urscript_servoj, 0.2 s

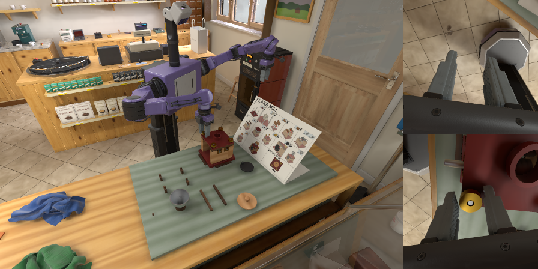R joints 113 55 72 131 69 99 -35, 375 -159 161, 1 0 -100, 98 -22 1, 34. L joints 120 66 83 96 -21 -141 -103, 480 361 323, 0 0 -100, -16 -99 0, 36. Torso joints 791. Base. Camera 894 -908 816, -47 66 -59, 82 58 -1
servoj([1.9654, 0.9589, 1.2506, 2.2811, 1.2124, 1.7225, -0.6061]) # right
rq_move(162) # right
servoj([2.0882, 1.1523, 1.4565, 1.6686, -0.3691, -2.4554, -1.8030]) # left
rq_move(156) # left
set_torso([0.791])
set_base([0.000, 0.000, 0.0000])

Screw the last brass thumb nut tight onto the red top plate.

servoj([2.0191, 0.9509, 1.1958, 2.2819, 1.2499, 1.6798, -1.2497]) # right
set_base([0.000, 0.000, -0.0002])
